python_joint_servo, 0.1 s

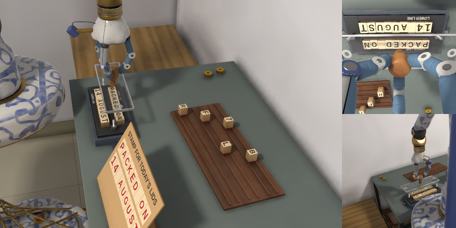R joints 23 6 21 135 -2 41 -60, 357 -14 941, -2 1 -100, 51 86 0, 25, tips 0 -20 146, 18 11 146, -18 11 146. Torso joints 527. Base. Camera 244 -934 1499, 23 76 -61, 96 -27 3
arm.servo_j([0.405, 0.105, 0.360, 2.353, -0.036, 0.713, -1.054])
arm.gripper.move(0.025)
arm.move_thumb(0.000, -0.020, 0.146)
arm.move_index(0.018, 0.011, 0.146)
arm.move_middle(-0.018, 0.011, 0.146)
torso.move(0.527)
base.move(0.000, 0.000, 0.000)

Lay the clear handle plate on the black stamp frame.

arm.servo_j([0.402, 0.112, 0.361, 2.346, -0.040, 0.714, -1.047])
arm.gripper.move(0.010)
arm.move_thumb(0.000, -0.007, 0.140)
arm.move_index(-0.001, 0.002, 0.136)
arm.move_middle(0.000, 0.001, 0.136)
base.move(-0.016, -0.006, 0.000)
